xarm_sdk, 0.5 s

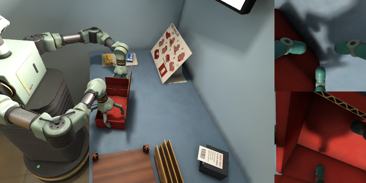R 529 -88 44, 28 -7 -96, 14 99 -3, 108, tips 0 -62 146, 54 31 146, -53 31 146. L 552 167 54, -1 -28 -96, 4 96 -28, 49, tips 0 33 134, 28 -17 135, -28 -16 134. Base. Camera 651 -631 870, 1 67 -74, 100 4 5
right.set_servo_cartesian([528.6, -88.5, 44.3, -178.1, 16.5, 172.7])
right.set_gripper_position(644)
right.move_thumb(0.0, -62.0, 146.5)
right.move_index(53.9, 30.8, 146.4)
right.move_middle(-53.1, 30.7, 146.4)
left.set_servo_cartesian([551.6, 166.6, 54.1, -163.8, 0.0, 177.6])
left.set_gripper_position(294)
left.move_thumb(0.0, 32.8, 134.1)
left.move_index(28.4, -16.5, 134.7)
left.move_middle(-28.1, -15.7, 134.0)
base.move(0.0, 0.0, 0.0)

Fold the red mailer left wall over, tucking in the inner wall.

right.set_servo_cartesian([528.7, -88.5, 44.2, -178.0, 16.6, 172.7])
right.set_gripper_position(641)
right.move_thumb(0.0, -62.2, 146.1)
right.move_index(53.9, 30.7, 146.4)
right.move_middle(-53.3, 30.7, 146.3)
left.set_servo_cartesian([552.0, 170.4, 45.1, -166.0, -0.1, 177.6])
left.set_gripper_position(301)
left.move_thumb(0.0, 32.2, 133.3)
left.move_index(28.4, -15.7, 132.9)
left.move_middle(-32.3, -18.6, 134.2)
